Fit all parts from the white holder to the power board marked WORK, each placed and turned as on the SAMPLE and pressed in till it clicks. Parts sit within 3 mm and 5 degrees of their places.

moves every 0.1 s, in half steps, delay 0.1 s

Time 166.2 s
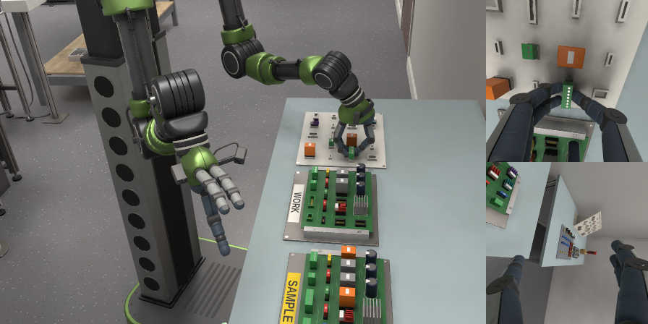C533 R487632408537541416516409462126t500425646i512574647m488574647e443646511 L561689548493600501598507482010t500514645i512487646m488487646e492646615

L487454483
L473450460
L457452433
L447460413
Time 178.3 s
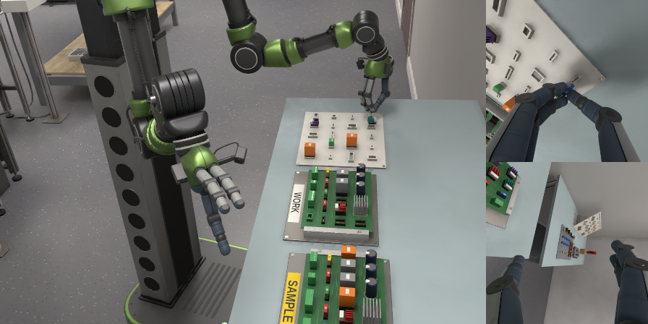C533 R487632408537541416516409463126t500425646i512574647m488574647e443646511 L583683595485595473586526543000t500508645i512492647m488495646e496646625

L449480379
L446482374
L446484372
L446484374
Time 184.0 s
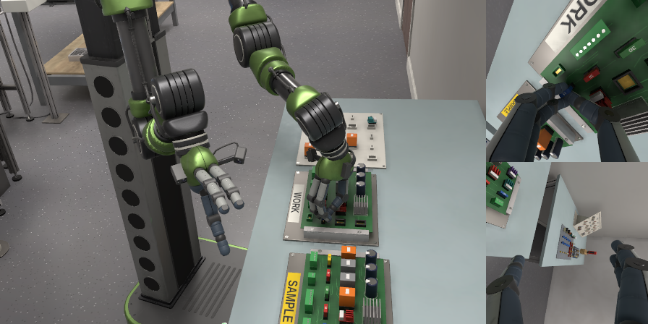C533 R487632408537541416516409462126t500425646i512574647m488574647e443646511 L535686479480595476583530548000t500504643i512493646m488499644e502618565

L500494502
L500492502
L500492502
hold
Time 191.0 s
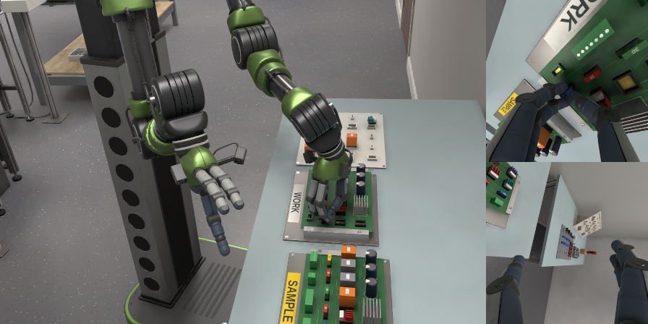C533 R487632408537541416516409462126t500425646i512574647m488574647e443646511 L535687479485595474583527550000t500506644i512493646m488499645e501619566

L499486504
L499482504
L500482502
L498486502
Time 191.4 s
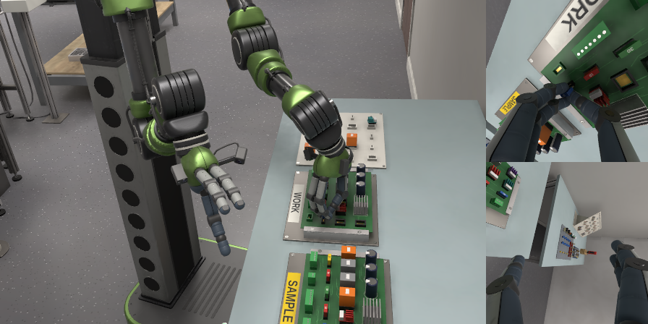C533 R487632408537541416516409462126t500425646i512574647m488574647e443646511 L535684479485596475583526550000t500507645i512494646m488499645e501619566

hold
hold
L499496504
hold
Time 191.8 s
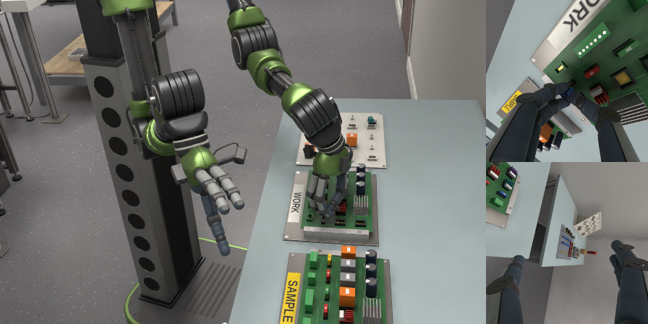C533 R487632408537541416516409462126t500425646i512574647m488574647e443646511 L535683479485596475583526550000t500507645i512494646m488499645e501619566

hold
hold
L500492502
L499480504t500497499i500506497m500499500
L505452515498500500500t500498500i500506498
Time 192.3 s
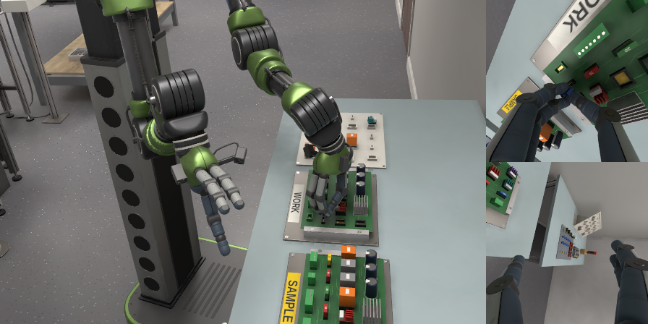C533 R487632408537541416516409462126t500425646i512574647m488574647e443646511 L535683479485596475583526550000t500507645i512494646m488499645e501620566

L513432537496500501500i500505498m500498501
L530436571492500501500
L545458600489500502500t500498499
L555486622487500504500t500499499i500505498
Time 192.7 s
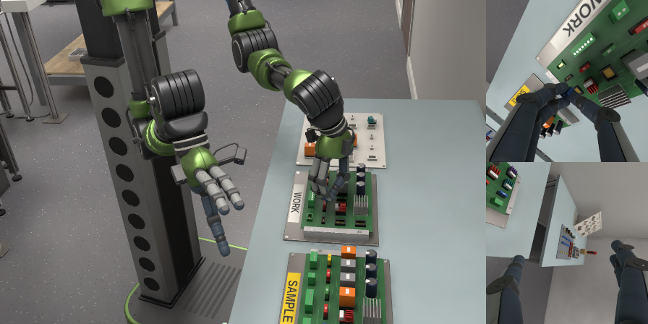C533 R487632408537541416516409462126t500425646i512574647m488574647e443646511 L538673486485595472583528549000t500507645i512493647m488498645e501627575

L559502629485500503500
L559510631485500503500i500504498
L557512631485502503500m500498500
L557512631485502503500
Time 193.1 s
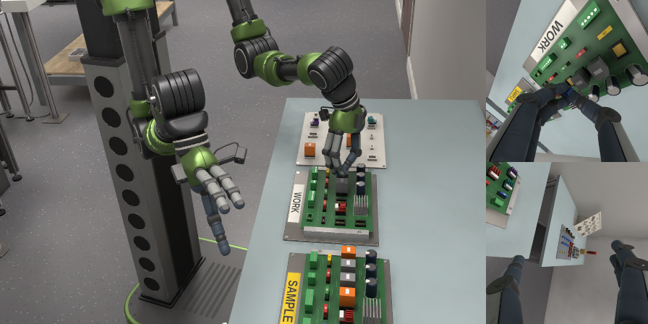C533 R487632408537541416516409462126t500425646i512574647m488574647e443646511 L547672504483592464582533547000t500508645i512493647m488498645e501636589

L557512631486500501500
L559512629486500501500
L559512629487500502500
L559514629487502504500
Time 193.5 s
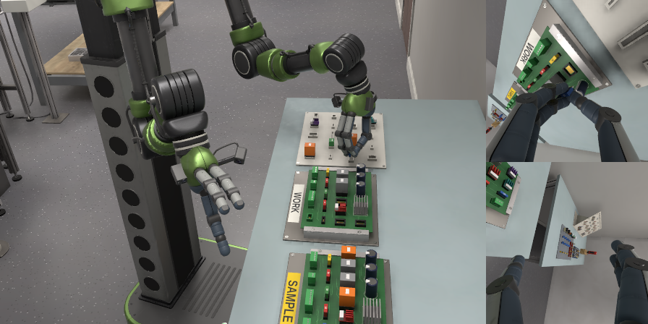C533 R487632408537541416516409462126t500425646i512574647m488574647e443646511 L559675529481588456582539543000t500508645i512493646m488498645e499643609

L557514629485500503500
L557514631485500503500
L557514631486500501500
L557518629486500501500
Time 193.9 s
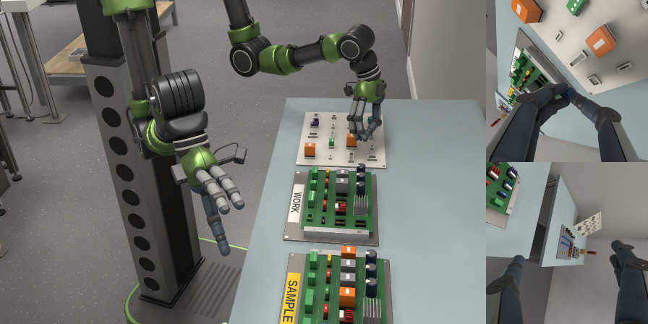C533 R487632408537541416516409462126t500425646i512574647m488574647e443646511 L570677551479583448581545539000t500508645i512493646m488498645e497645619

L555528622486500501500
L545542598490500500500
L530554569494500501500
L515548537
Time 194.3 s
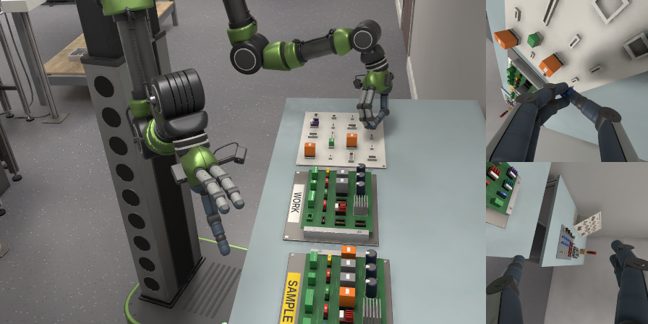C533 R487632408537541416516409462126t500425646i512574647m488574647e443646511 L578681568478578442580549535000t500508645i512493646m488498645e497646623

L505532517498500500500
hold
L498504502
hold
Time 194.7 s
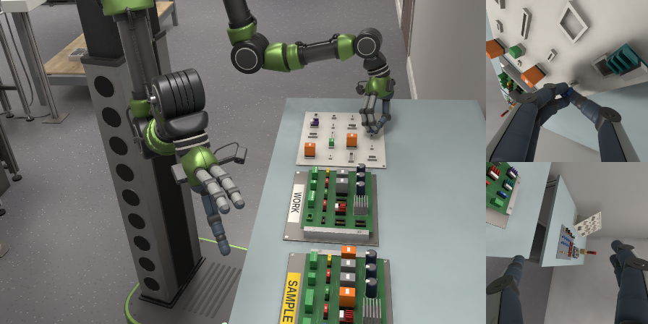C533 R487632408537541416516409462126t500425646i512574647m488574647e443646511 L580688573477577441580549534000t500508645i512493646m488498645e497646625

hold
hold
hold
L498500500
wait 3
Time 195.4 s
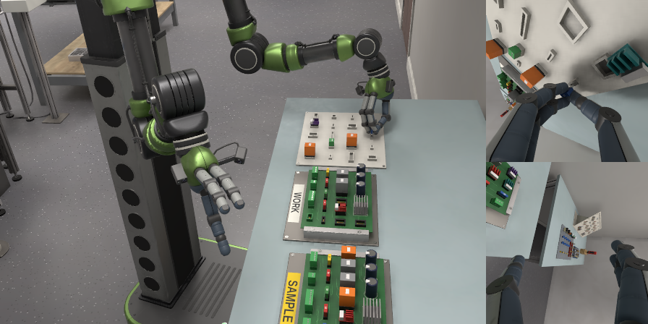C533 R487632408537541416516409462126t500425646i512574647m488574647e443646511 L580688573477578441580549534000t500508645i512493646m488498645e497646625

L499500504496492499500
L499502506490484500500
L497504506490484500500
L497506504
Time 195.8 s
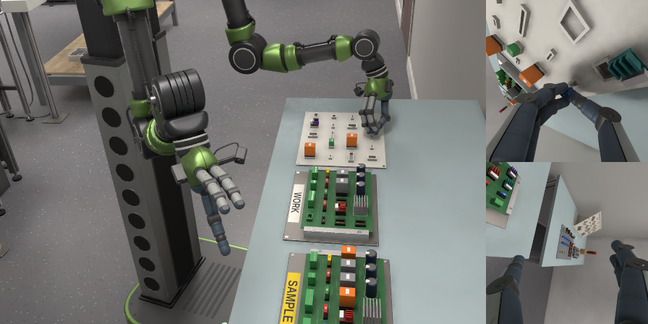C533 R487632408537541416516409462126t500425646i512574647m488574647e443646511 L580689573481576437578550537000t500508645i512493646m488498645e495646625

hold
hold
hold
Li500503499m500500501
hold
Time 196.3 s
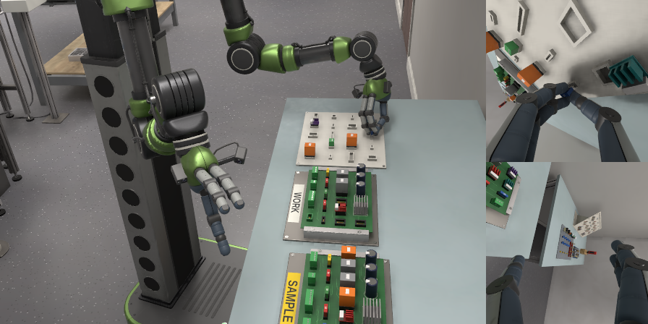C533 R487632408537541416516409462126t500425646i512574647m488574647e443646511 L580689573482575436577551538000t500508645i512493646m488498645e494647626

hold
hold
L500500502
L500502502
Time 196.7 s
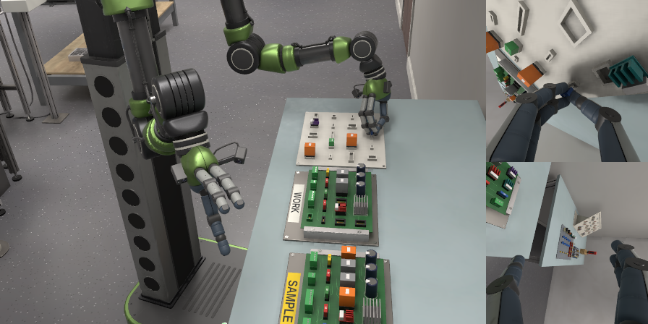C533 R487632408537541416516409462126t500425646i512574647m488574647e443646511 L580689573482575436577551538000t500508645i512493647m488498645e494647626

L500504502
hold
L498504502
L498504502
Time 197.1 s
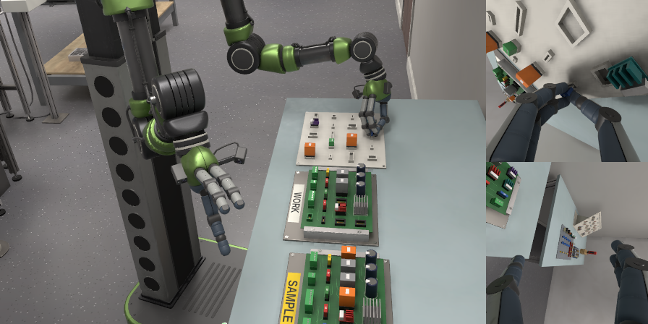C533 R487632408537541416516409462126t500425646i512574647m488574647e443646511 L581690573482575436577551538000t500508645i512493647m488498645e494647626

L498506502
hold
hold
hold
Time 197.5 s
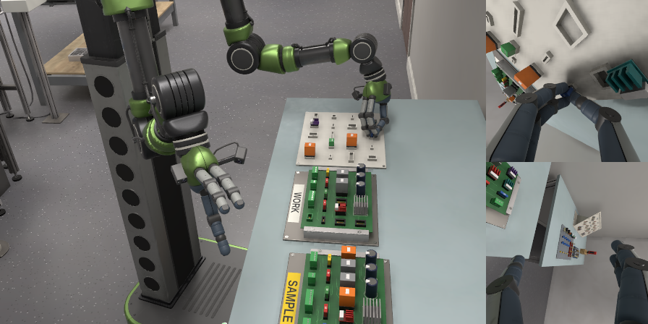C533 R487632408537541416516409462126t500425646i512574647m488574647e443646511 L580691573482575436577551538000t500508645i512493647m488498645e494647626

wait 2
L498500502506500499500
L498498500513500498500
L498498498521500496500
L498498498527500495500
L498498498534500494500
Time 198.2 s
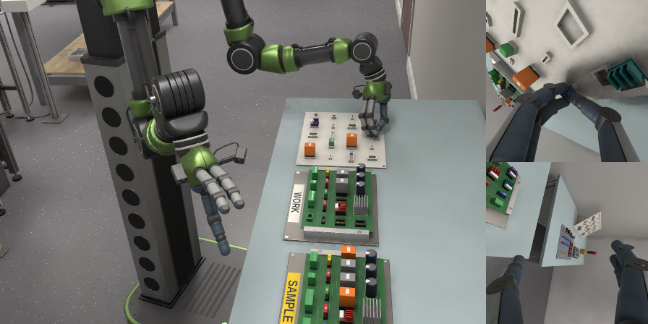C533 R487632408537541416516409462126t500425646i512574647m488574647e443646511 L580691573483580442578546542000t500508645i512493647m488498645e494646625

L498498498534500494500
L499498496534500494500
L497498495534500494500
L496500497534500494500
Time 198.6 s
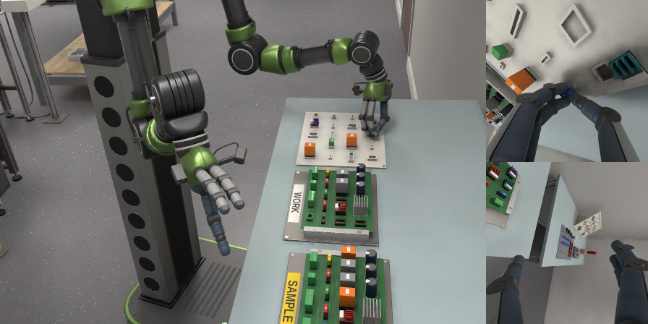C533 R487632408537541416516409462126t500425646i512574647m488574647e443646511 L580691572487590459580534550000t500508645i512493647m488499645e496646622

L496500497529500495500
L498500500521500496500
L498500500513500498500
L500502502506500499500
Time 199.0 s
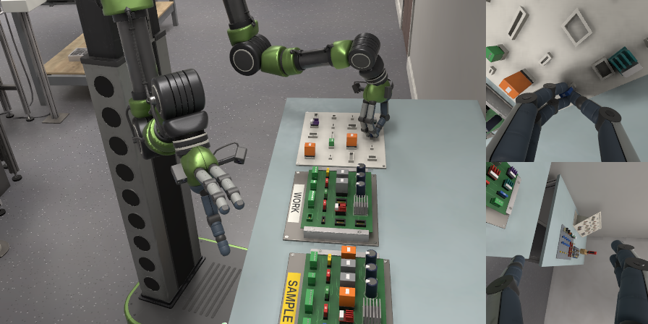C533 R487632408537541416516409462126t500425646i512574647m488574647e443646511 L580691572490596474581523555000t500508645i512493647m488499645e498645619

hold
hold
L498500502
hold
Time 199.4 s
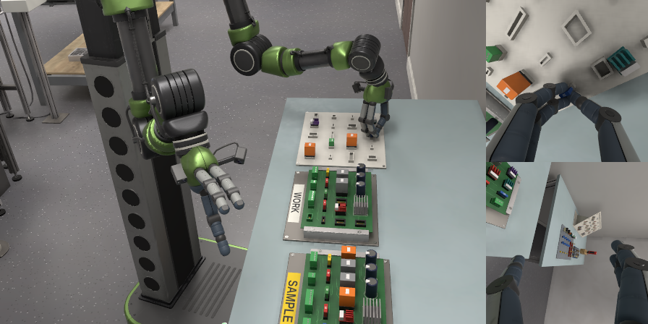C533 R487632408537541416516409462126t500425646i512574647m488574647e443646511 L580691572490597476581522555000t500508645i512493647m488499645e498645619

hold
hold
Lt500499500i500503499m500499500
Li500501500
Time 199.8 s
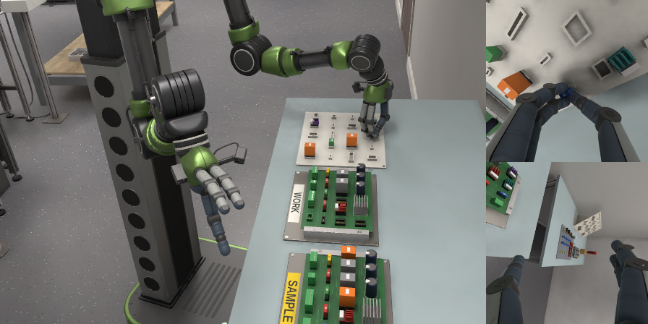C533 R487632408537541416516409462126t500425646i512574647m488574647e443646511 L580691572490597476581522555000t500508645i512493647m488499645e498645619

Lt500501500i500499500
Lt500502500i500498500m500498500
Lt500504500i500497500m500496501
Lt500505500i500496500m500494501
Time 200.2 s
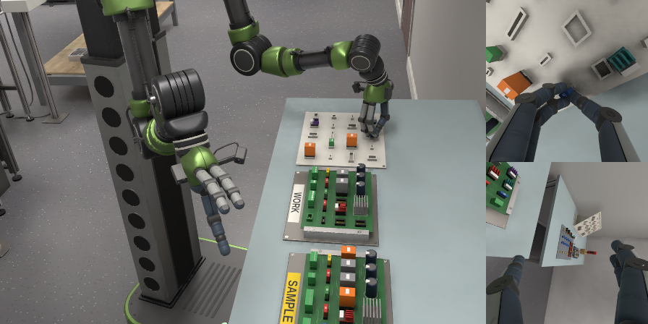C533 R487632408537541416516409462126t500425646i512574647m488574647e443646511 L580691572490597476581522555000t500509645i512491647m488498645e498645619

Lt500507500i500494499m500488501
Li500495499m500488501
Lt500502500
Lt500500501i500499501m500497501
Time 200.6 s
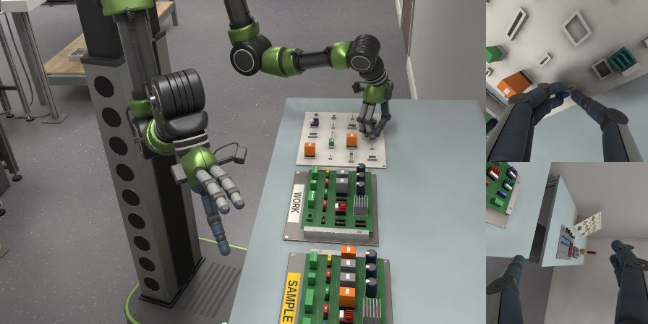C533 R487632408537541416516409462126t500425646i512574647m488574647e443646511 L580691572490597476581522555013t500515645i512485646m488486646e498645619

Li500501501m500501501
Li500501500
Lm500501500
L500498502
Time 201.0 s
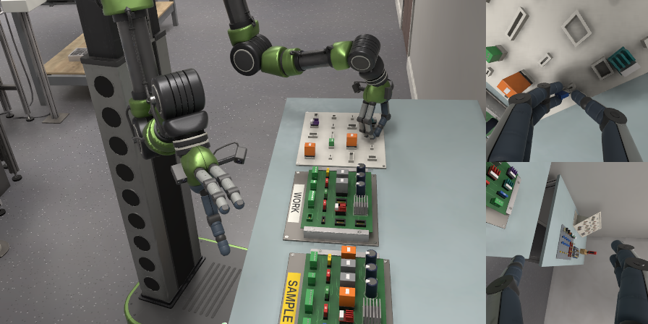C533 R487632408537541416516409462126t500425646i512574647m488574647e443646511 L580691572490597476581522555012t500515646i512486647m488486647e498645619

L500494502500502500500
L498488500502508500500
L498482498504516501500
L499480496506522501500
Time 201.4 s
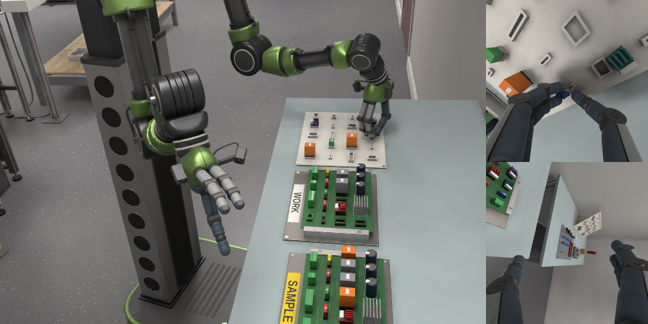C533 R487632408537541416516409462126t500425646i512574647m488574647e443646511 L580690572489597477582522553012t500515646i512486646m488486647e498645619

L499480496506520501500
L498486498
L498492500502506500500
hold
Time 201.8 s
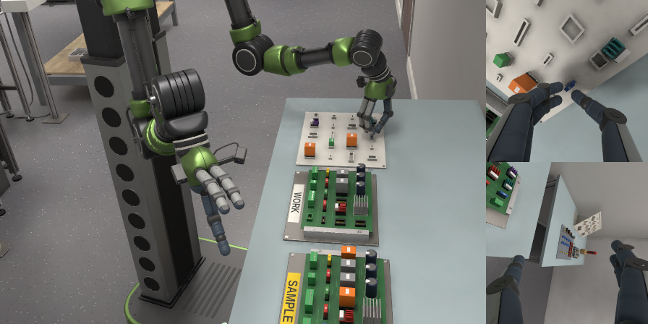C533 R487632408537541416516409462126t500425646i512574647m488574647e443646511 L580687571487597481587521545012t500515646i512486646m488486647e499645618

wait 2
L499500504
L499502506500502500500
L499508506
L497512504
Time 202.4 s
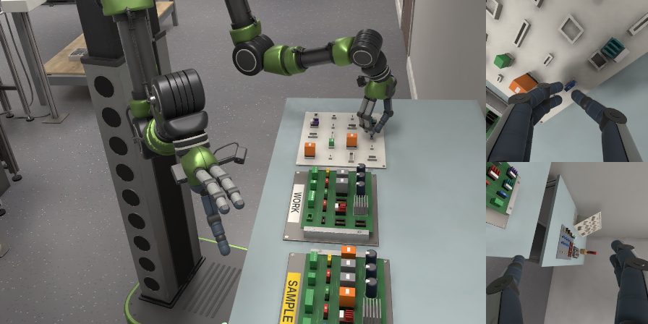C533 R487632408537541416516409462126t500425646i512574647m488574647e443646511 L580687572486597482587521544012t500515646i512486646m488486647e500645618

L498512502
L500508502
L500504502
hold
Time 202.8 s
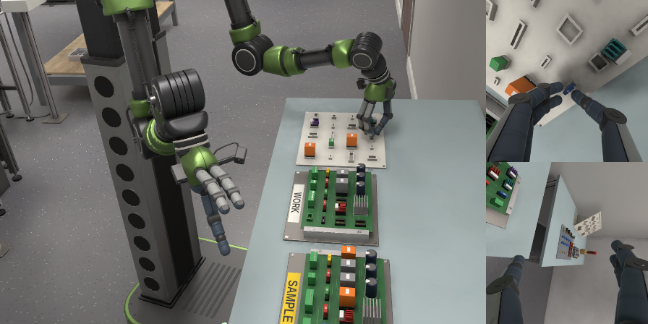C533 R487632408537541416516409462126t500425646i512574647m488574647e443646511 L580689572486597482587521544012t500515646i512486646m488486647e499645618

hold
Lt500494500i500505500m500505500
hold
Lt500494500i500505500m500506500
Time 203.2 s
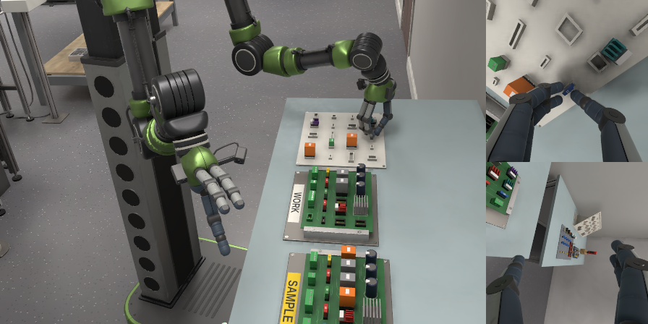C533 R487632408537541416516409462126t500425646i512574647m488574647e443646511 L580690572486597482587521544008t500512646i512488647m488488647e499645618

Lt500494500i500505500m500506500
L498496502i500505500m500506500
L498490502t500497498i500502499m500502499
L498482502i500503498
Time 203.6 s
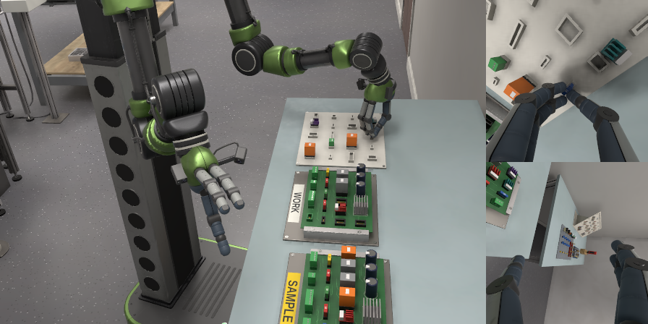C533 R487632408537541416516409462126t500425646i512574647m488574647e443646511 L580689572486597482587521544000t500508647i512491648m488495647e499645618

L500470502
L494460489t500496499i500505498m500501499
L482452464
L466454433
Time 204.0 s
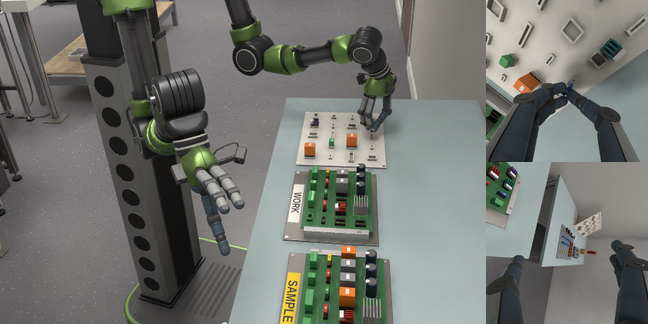C533 R487632408537541416516409462126t500425646i512574647m488574647e443646511 L580684571486597482587520544000t500507645i512491647m488495646e500645618

L453462404
L444474388
L441480379500498502500
L439484379
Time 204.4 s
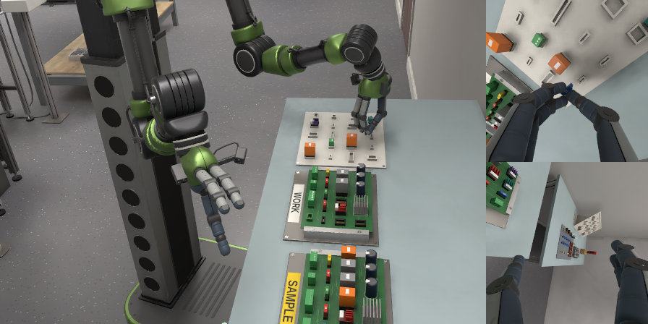C533 R487632408537541416516409462126t500425646i512574647m488574647e443646511 L571678554486597482587520544000t500507646i512490647m488495646e501644612

L441484377
L441484379
L441484379
L439484379500498500500
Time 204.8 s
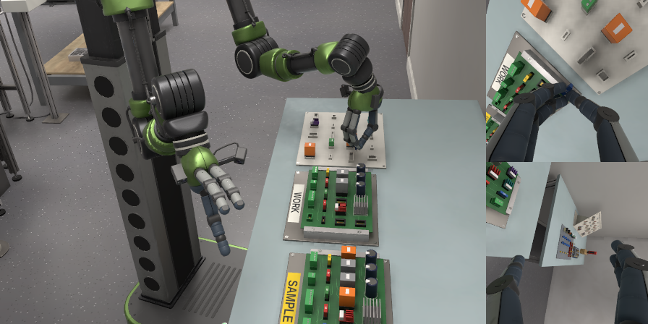C533 R487632408537541416516409462126t500425646i512574647m488574647e443646511 L560675530486597482587521545000t500507646i512490647m488495646e502640599

L439484379
L439484379
L441484379
L441482379
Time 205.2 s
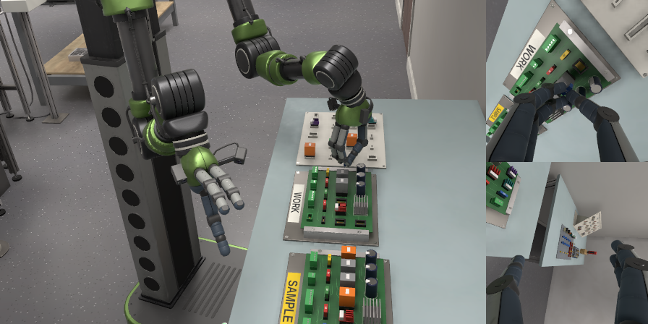C533 R487632408537541416516409462126t500425646i512574647m488574647e443646511 L551673511486598483587520546000t500507646i512490647m488495646e502635589

L441482379
L441490379498498500500
L443506382
L449528401
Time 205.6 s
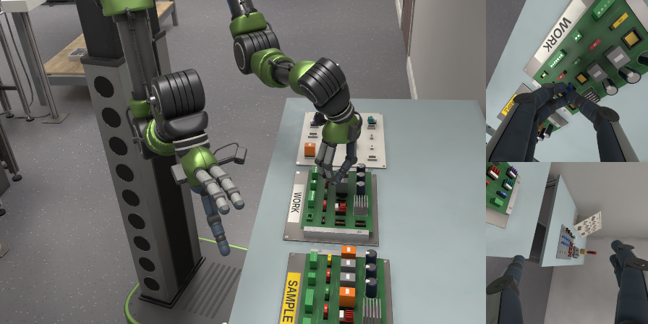C533 R487632408537541416516409462126t500425646i512574647m488574647e443646511 L540672490487598483586520546000t500507646i512490647m488495646e502626574

L464552432
L480556466
L492544488
L498522500
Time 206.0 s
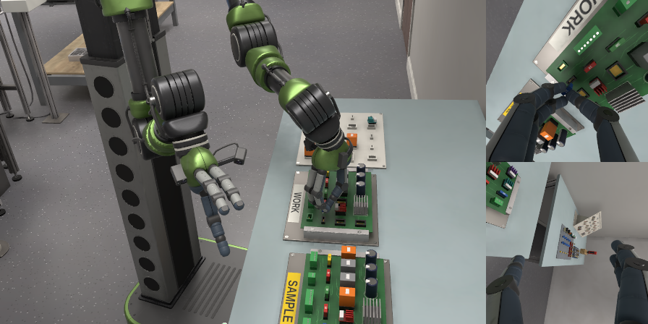C533 R487632408537541416516409462126t500425646i512574647m488574647e443646511 L534680478487598483586520546000t500507646i512490647m488495646e500615562

hold
hold
L500500502
hold
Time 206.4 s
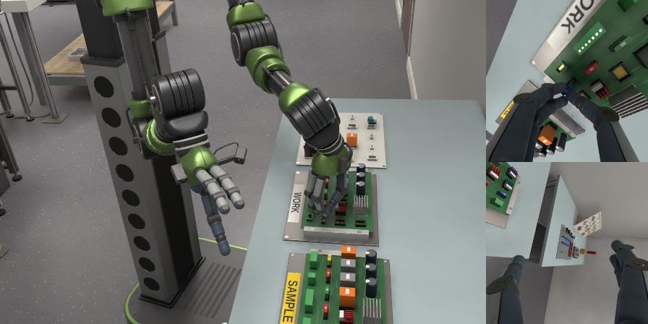C533 R487632408537541416516409462126t500425646i512574647m488574647e443646511 L534682478487597482586520546000t500507646i512490647m488495646e500615562

hold
hold
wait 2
L497496506
hold
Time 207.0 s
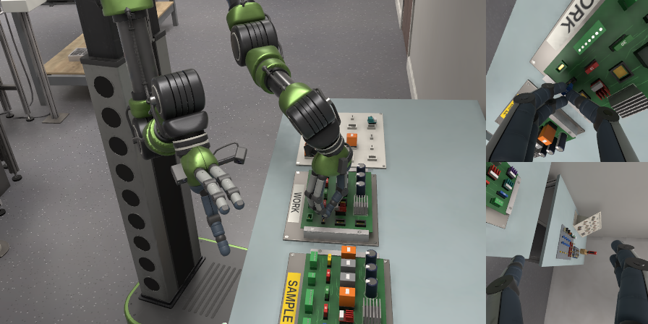C533 R487632408537541416516409462126t500425646i512574647m488574647e443646511 L534682478487597482586520546000t500507646i512490647m488495646e501615562

hold
L499498504
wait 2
L503500505503496507500t500494498i500509497m500504499
L505502505504492513500t500489495i500513495m500507497
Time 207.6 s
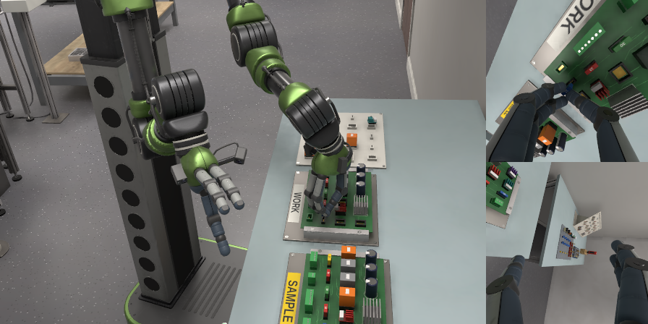C533 R487632408537541416516409462126t500425646i512574647m488574647e443646511 L534682478486597482586521547000t500506646i512491647m488496645e501615562

L505504505504494513500t500486493i500515494m500509496
L504504503m500508496
L499506504i500515493
hold
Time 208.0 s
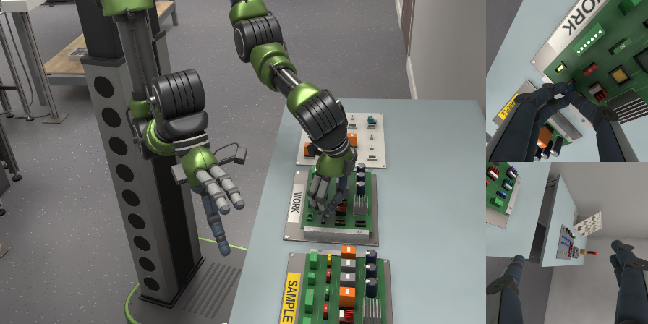C533 R487632408537541416516409462126t500425646i512574647m488574647e443646511 L535683478481597484583525550000t500505645i512491647m488498644e503612560

hold
hold
L500498502
hold
hold
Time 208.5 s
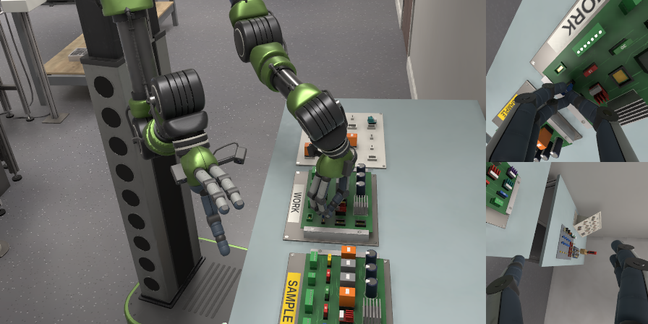C533 R487632408537541416516409462126t500425646i512574647m488574647e443646511 L535683478481597484583525549000t500505645i512491647m488498644e503612560

L498498502499500494500
L496500501500502490500
L495508503500502490500
L495514503
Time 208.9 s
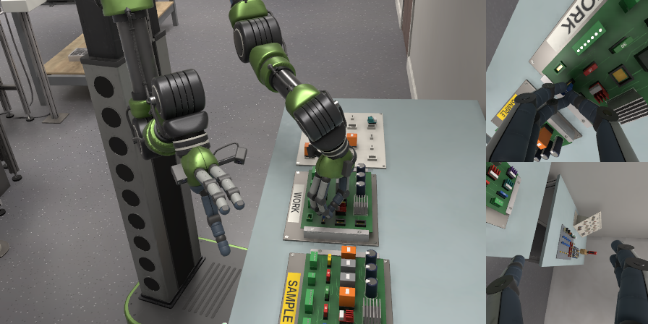C533 R487632408537541416516409462126t500425646i512574647m488574647e443646511 L535683478484597484584522549000t500505645i512491647m488498644e502613560

L497520506
L499522508
L499518506
Lt500490495i500515493
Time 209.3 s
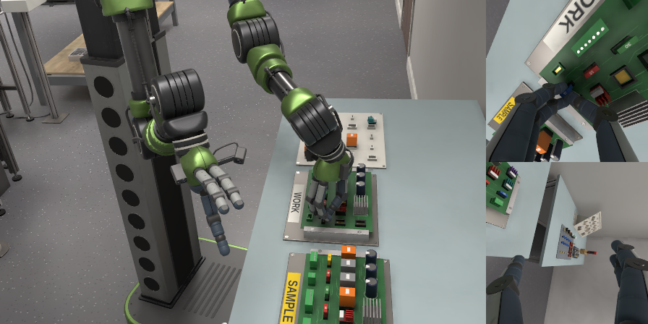C533 R486632408537541416516409462126t500425646i512574647m488574647e443646511 L535686478486598483585521549000t500504644i512492646m488498644e502613560

hold
hold
L499504504
L500498502t500493497i500512495m500505498
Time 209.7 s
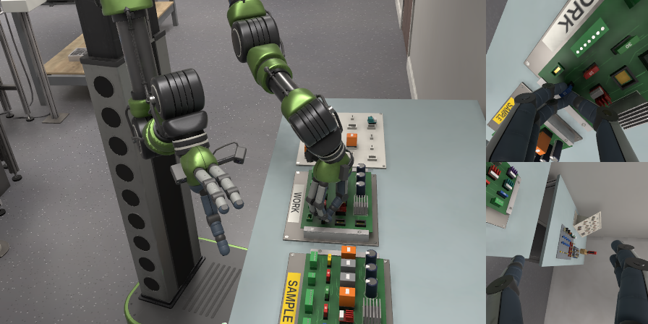C533 R486632408537541416516409462126t500425646i512574647m488574647e443646511 L535686478486598483585521549000t500503644i512492646m488498645e502612560

Lt500498499i500504498m500502499
Lt500501500i500499500m500499500
L499498504t500501500i500498500m500498500
Lt500502499i500497500m500497500
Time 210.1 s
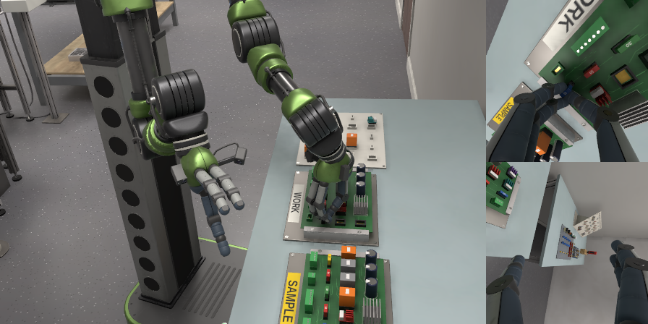C533 R487632408537541416516409462126t500425646i512574647m488574647e443646511 L535686478486598484585521549000t500505644i512491646m488497645e502612560

Lt500504500i500496500m500495500
Lt500507500i500495500m500492501
Lt500507501i500495500m500492502
Li500499500
